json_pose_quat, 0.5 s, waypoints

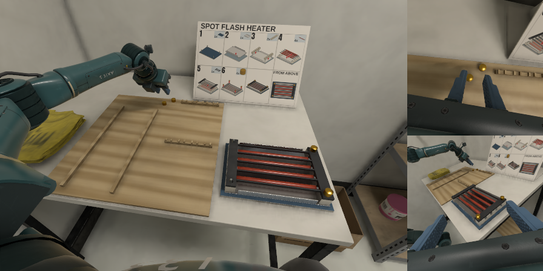R 436 -244 196, 29 91 -31, 95 -30 0, 110. L 646 465 78, 57 8 -82, 16 -99 2, 30. Base. Camera 104 36 472, 66 31 -68, 43 -90 0
{"right": {"position": [0.436, -0.244, 0.196], "rotation": [0.348, -0.651, -0.479, -0.475], "gripper": 0.110}, "left": {"position": [0.646, 0.465, 0.078], "rotation": [0.015, -0.951, -0.081, -0.299], "gripper": 0.030}, "base": [0.000, 0.000, 0.000]}

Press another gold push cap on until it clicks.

{"right": {"position": [0.435, -0.244, 0.196]}, "left": {"position": [0.646, 0.466, 0.069], "rotation": [0.018, -0.949, -0.085, -0.303]}}
